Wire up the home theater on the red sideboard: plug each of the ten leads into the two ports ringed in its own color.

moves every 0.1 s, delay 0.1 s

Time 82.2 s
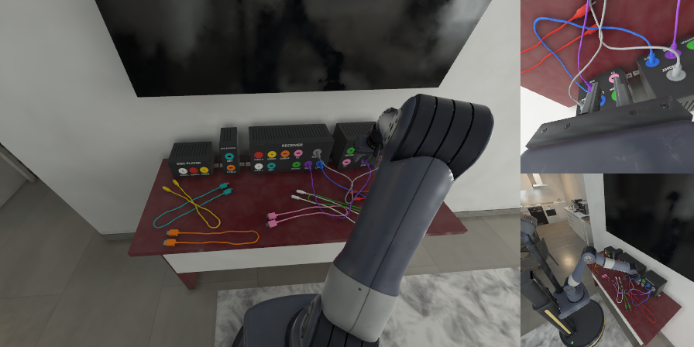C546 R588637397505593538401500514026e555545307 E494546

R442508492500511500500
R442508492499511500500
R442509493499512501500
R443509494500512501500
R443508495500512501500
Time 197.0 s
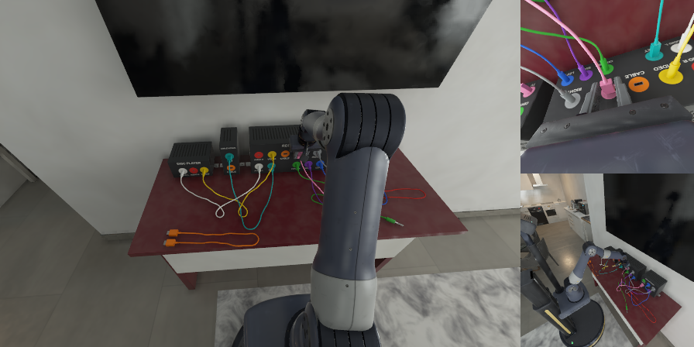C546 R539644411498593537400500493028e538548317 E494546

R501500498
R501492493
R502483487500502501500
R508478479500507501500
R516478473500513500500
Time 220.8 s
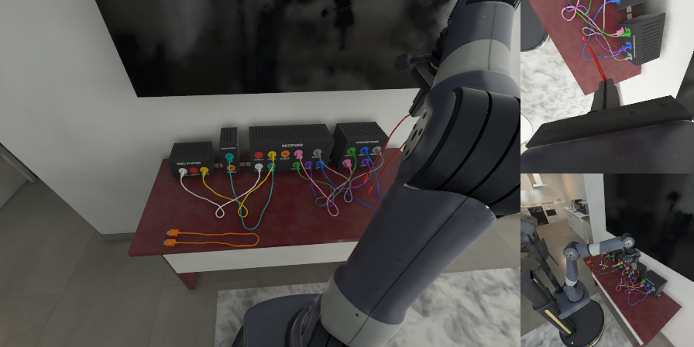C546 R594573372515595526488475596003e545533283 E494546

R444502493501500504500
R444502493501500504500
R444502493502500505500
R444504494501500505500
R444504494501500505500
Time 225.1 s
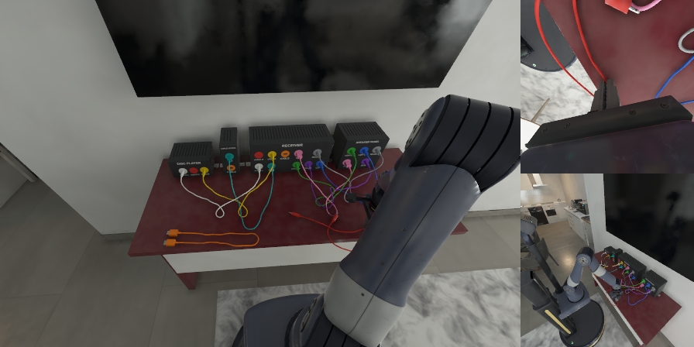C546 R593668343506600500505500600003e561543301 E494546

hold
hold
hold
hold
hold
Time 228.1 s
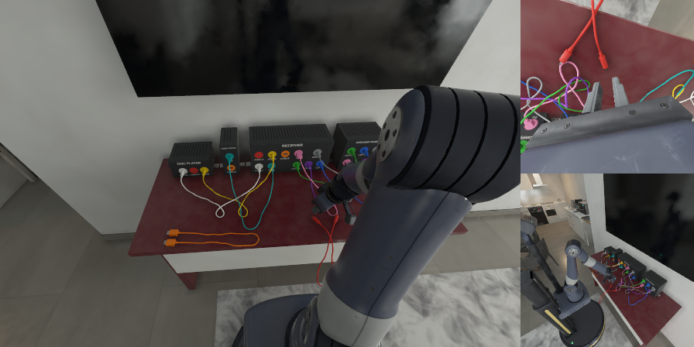C546 R546655355479595525424500434022e543535290 E494546

R474500505502471503500
R476504505501475503500
R479509506501481502500
R484511506501488501500
R490510505
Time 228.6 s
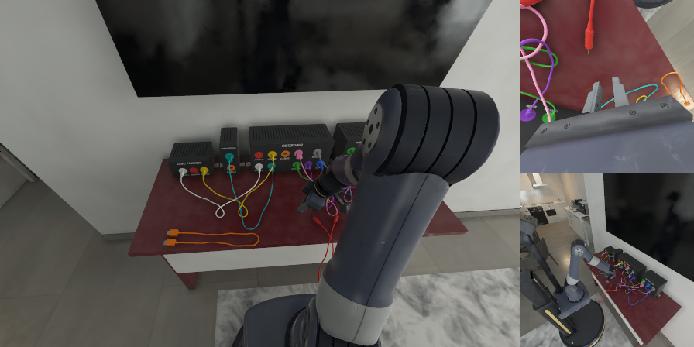C546 R534657358467593515457500410022e543538298 E494546

R495508503
R498505502
hold
R500501500
hold
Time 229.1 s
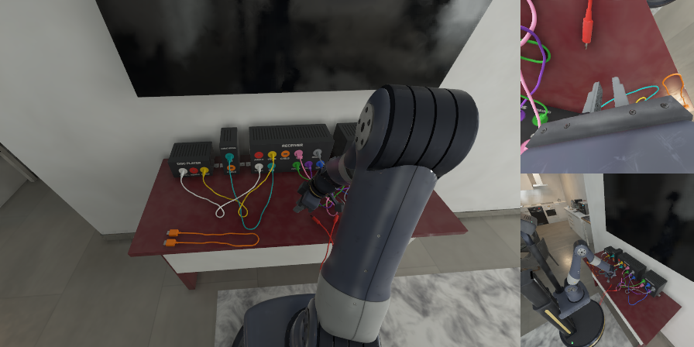C546 R532659359466593515458500409022e543539300 E494546

hold
hold
hold
hold
hold
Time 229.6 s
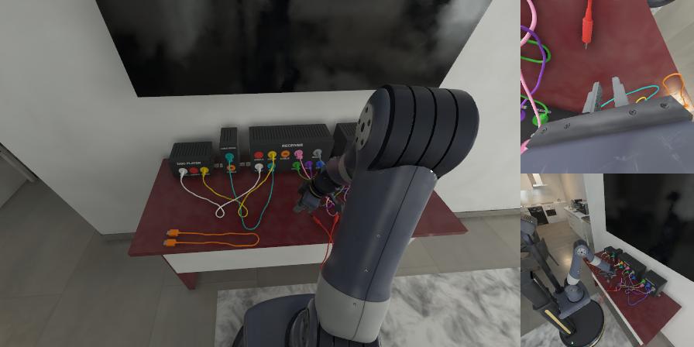C546 R532659359466593515458500409022e543539300 E494546

R503491497500501500500
R507483495500504500500
R516486490501512500500
R525493486500520500500
R530498483500525501500
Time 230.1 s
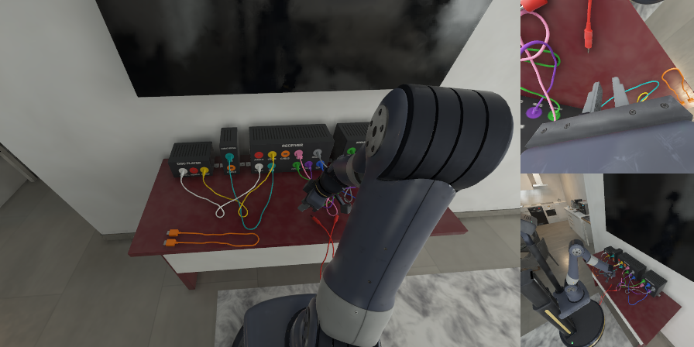C546 R539653356469593521443500418022e543535291 E494546

R532502483500527500500
R527509488500523500500
R520514495500516500500
R510514502500508499500
R502511504
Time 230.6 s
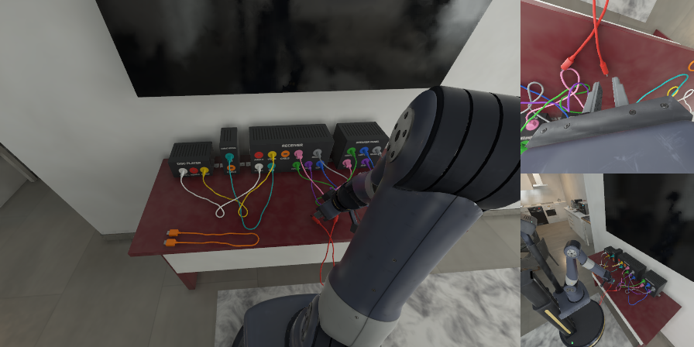C546 R551657351479593531418500443022e546535289 E494546

R499507504500500500500
R499504502
hold
hold
hold
R499510499
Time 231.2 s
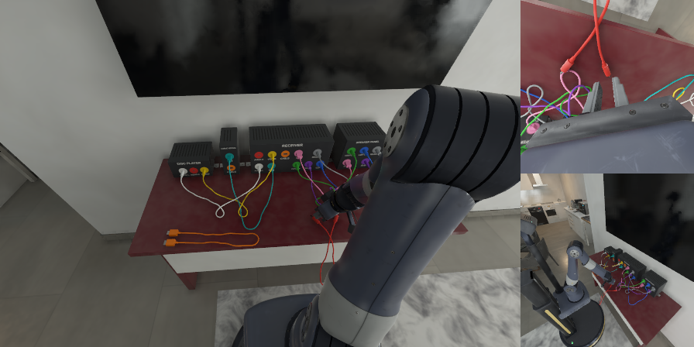C546 R551659352479593531418500443022e546536291 E494546

R498519498
R499522499
R500521499500501500500
R500517499
R500511499
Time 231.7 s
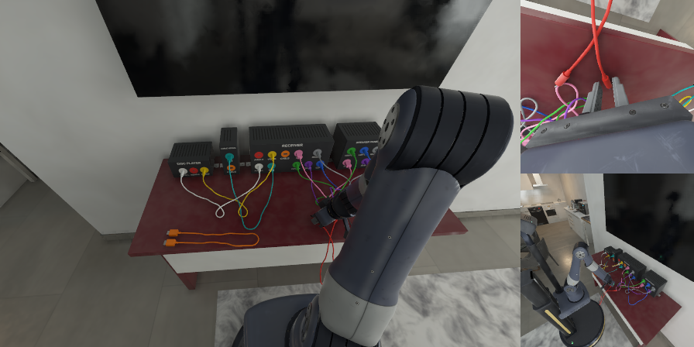C546 R550669352479593531417500444022e550540300 E494546

R500506500
hold
hold
R500502500500500500478
hold
hold
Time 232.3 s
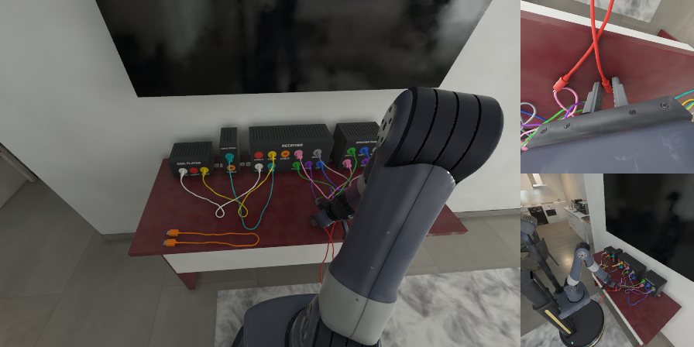C546 R550670352479593531417500444012e550540301 E494546

hold
hold
hold
R499492500
R496482502
R488474509501503500500
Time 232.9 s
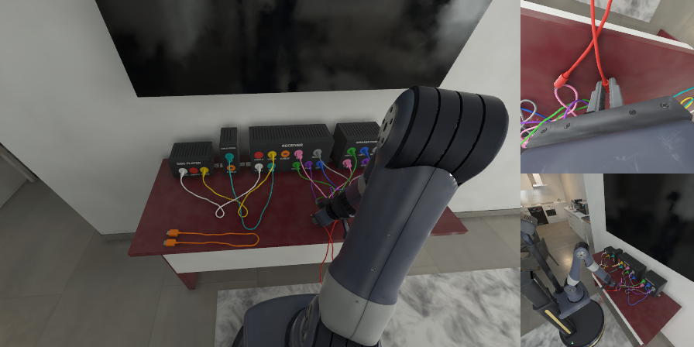C546 R549666352479593531417500444011e548538297 E494546

R479472517502506501500
R469475525502508501500
R461480530503510502500
R457484532503512502500
R456486532504513502500
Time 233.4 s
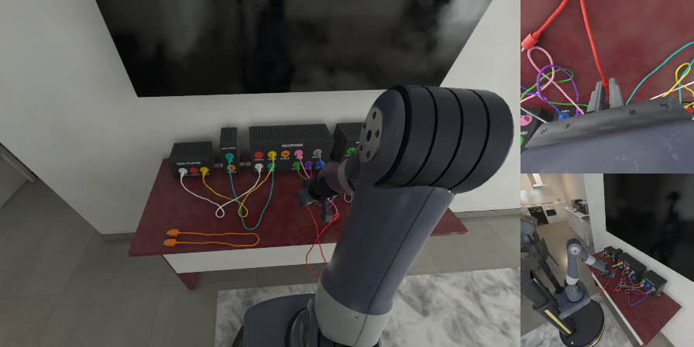C546 R532653366484591538409501459011e537535291 E494546

R456488532504513502500
R456488533503513502500
R457488533503513502500
R458488535504513502500
R463489538503512502500
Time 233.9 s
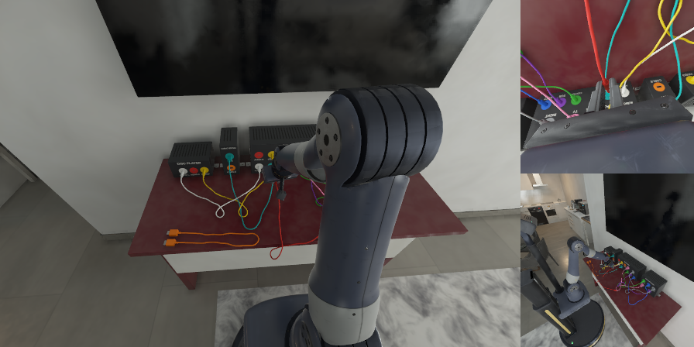C546 R508646384492588546402501481011e527538297 E494546

R468491541503510501500
R480497538502507501500
R491502533501504501500
R498503522
R500502512
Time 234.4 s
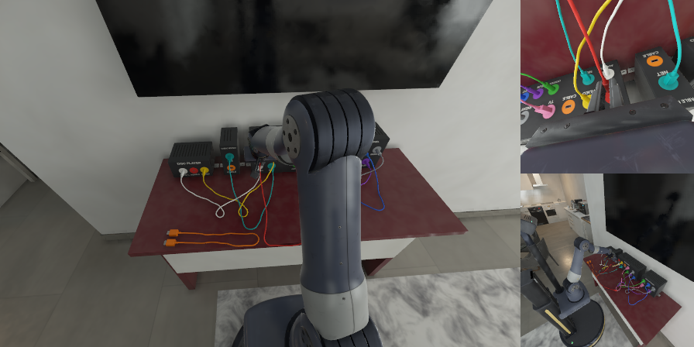C546 R498644403496587549400500493011e521545309 E494546

R501501505
R501500503
hold
hold
hold
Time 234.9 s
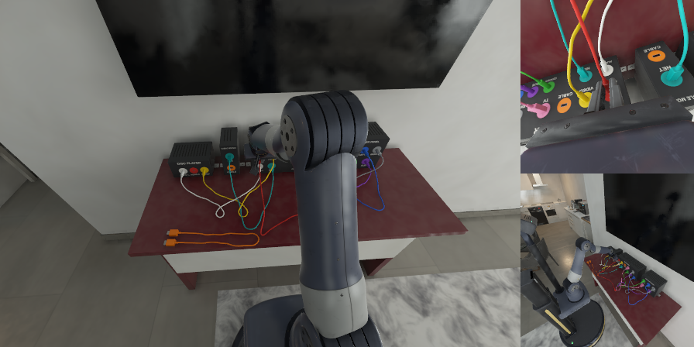C546 R498644405496587549400500493011e521545310 E494546

hold
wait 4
R502501500
R502501501
R501500503501501499500
R500500505
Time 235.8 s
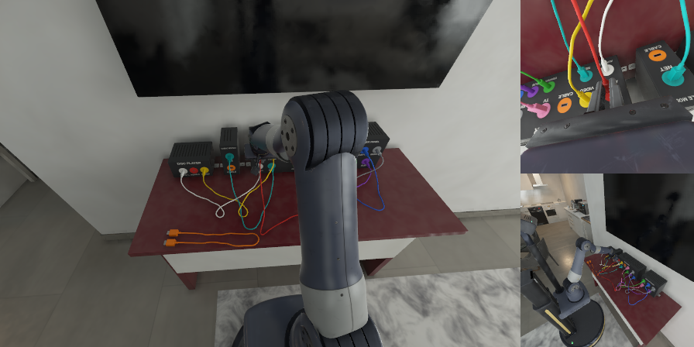C546 R499644405497587550400500493011e521546311 E494546

R500501505500500500500
R501500506
R500499507
R500499505
R501499503
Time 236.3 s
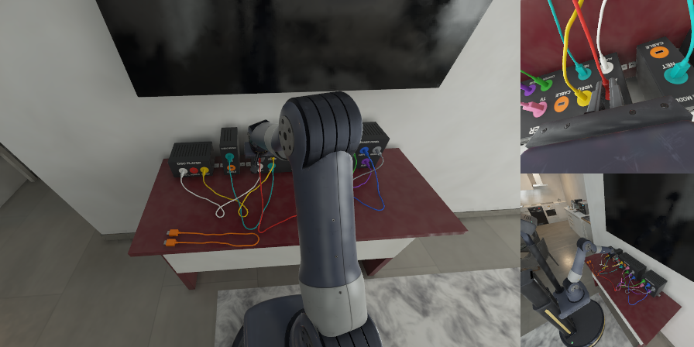C546 R498644408497587549400501493011e520547313 E494546

hold
hold
R500499504
R500499506502500500500
R500499508503500500500
R500499510
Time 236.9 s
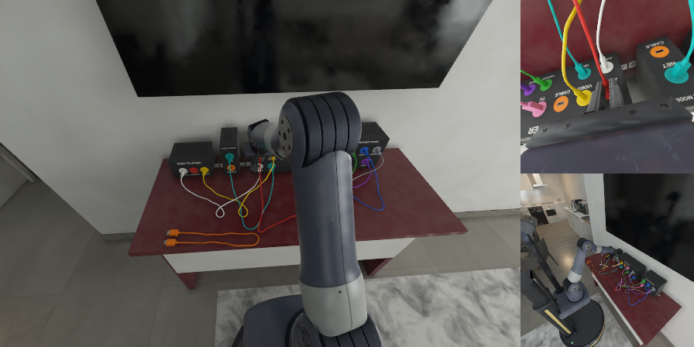C546 R498644408497587549400501493011e520547314 E494546

R500499511503500501500
R500500511504500501500
R500500513
hold
hold
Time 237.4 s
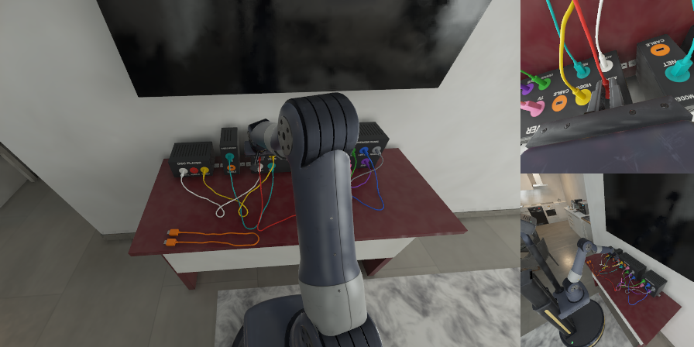C546 R498644410497587549400501493011e520548315 E494546

R500500505
R501500499
R501499498
R501499498
hold
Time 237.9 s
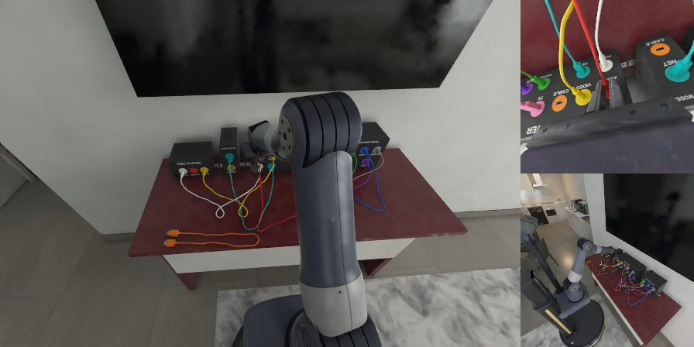C546 R498644409497586551400500493011e520547313 E494546

hold
R501499498502500500511
hold
hold
hold
R501497497
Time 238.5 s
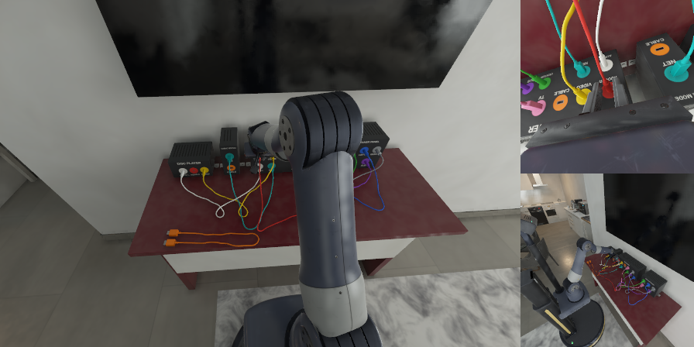C546 R498644408497585552400500493022e520547312 E494546

R501488492
R504480483499502500500
R509477475499506500500
R520484470499512500500
R534500468498517500500
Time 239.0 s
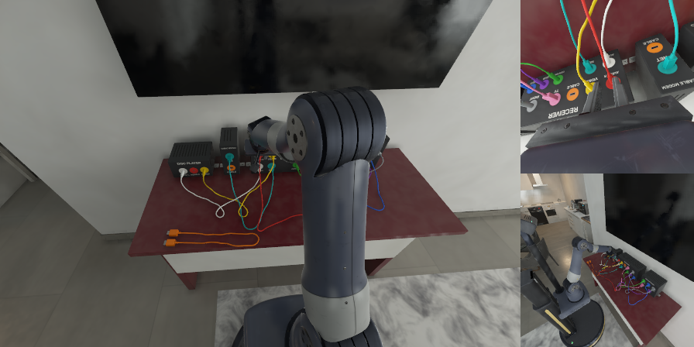C546 R503635398502586551400500503022e523540301 E494546

R543511468497521501500
R546515468496524501500
R544515469496525501500
R543515468497526501500
R542514469497525501500
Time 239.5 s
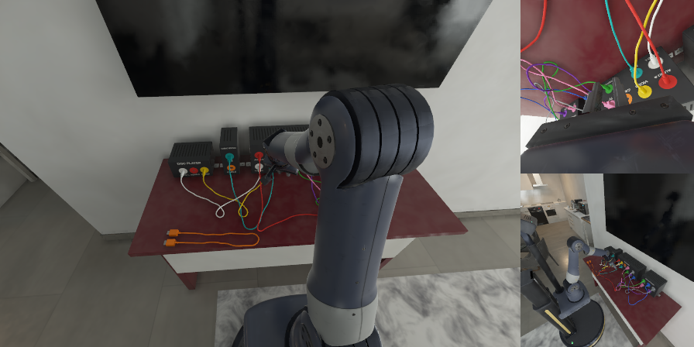C546 R526642381521589541411500545022e528537295 E494546

R542515468497526502500
R542515468497526502500
R542515468497525502500
R542515468498524502500
R543516467498522502500
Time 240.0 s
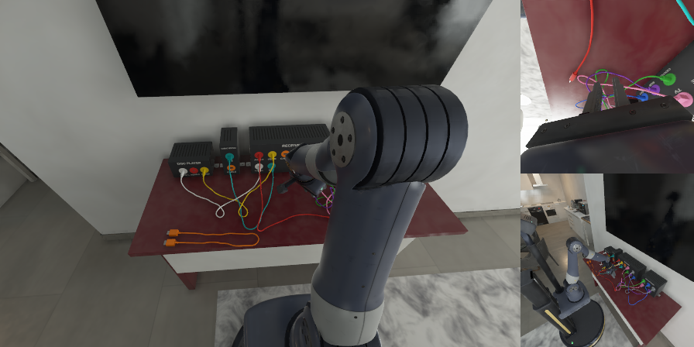C546 R549649364532592524442500581022e534536293 E494546

R539518474498518502500
R532520484499513501500
R522518493499507500500
R514513498
R507508500
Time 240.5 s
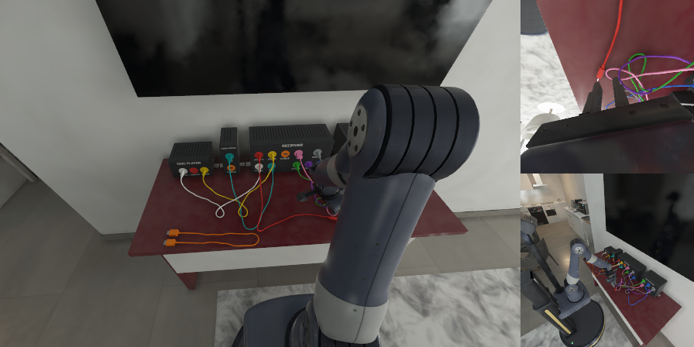C546 R565658356535593515460501591022e539538298 E494546

R503504501
hold
hold
hold
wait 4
R500501499500505500500
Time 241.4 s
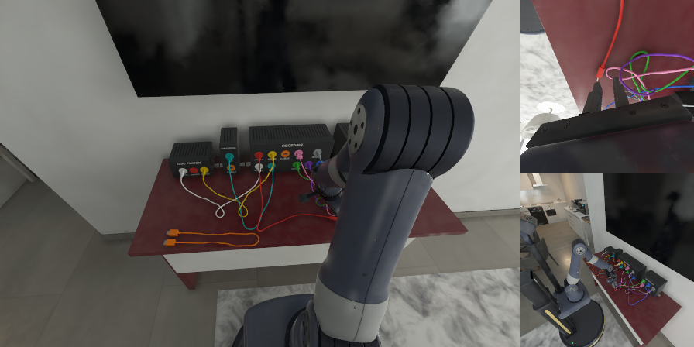C546 R565659357535593515459501591022e539538299 E494546

R500500499500510500500
R500500499500516500500
R501500498501521500500
R503501497501525500500
R503502496500526500500
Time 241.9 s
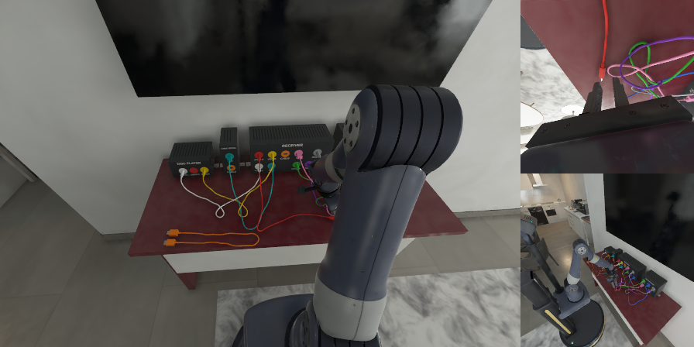C546 R566658356538593504491500600022e539540302 E494546

R503502497500523500500
R503502497500517500500
R502502497500512500500
R502502498500507500500
R501502499500503500500
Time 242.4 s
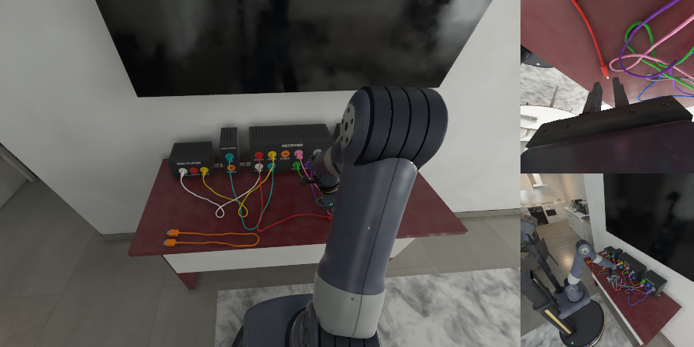C546 R567659354537593492521500598022e540541306 E494546

hold
hold
hold
R506504498500501500497
R512509496500501501497
R514514495
